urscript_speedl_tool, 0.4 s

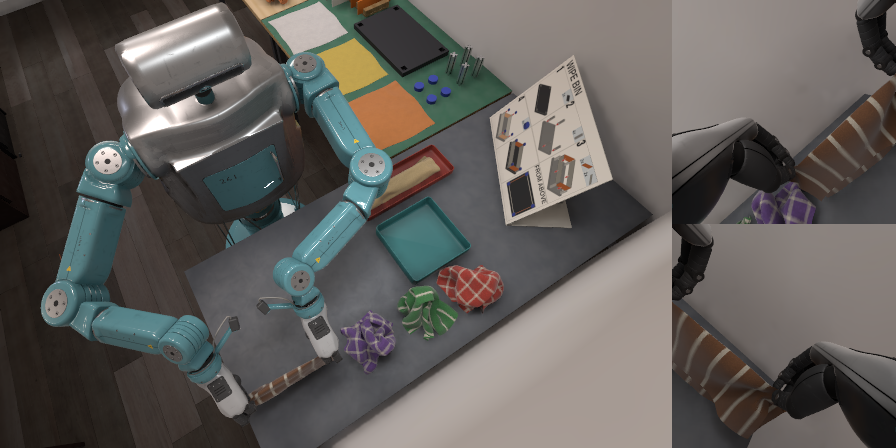R -236 874 3, 7 99 -12, 51 -14 -85, 0, tips 16 43 122, 22 57 124, 4 57 124. L -62 875 107, 7 99 -12, -52 14 84, 0, tips 15 -45 122, 21 -57 125, 4 -51 123. Base. Camera 1781, -4 90 44, 100 5 0

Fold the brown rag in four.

speedl(in_tool([0.007, -0.102, -0.016, -0.02, 0.00, 0.00]), a=5) # right
rq_move(255) # right
set_thumb([0.000, 0.000, 0.000]) # right
set_index([0.000, 0.000, 0.000]) # right
set_middle([0.000, 0.000, 0.000]) # right
speedl(in_tool([-0.010, 0.101, -0.017, 0.02, 0.00, 0.00]), a=5) # left
rq_move(255) # left
set_thumb([0.000, 0.000, 0.000]) # left
set_index([0.000, 0.000, 0.000]) # left
set_middle([0.000, 0.000, 0.000]) # left
set_base([0.000, 0.000, 0.000])
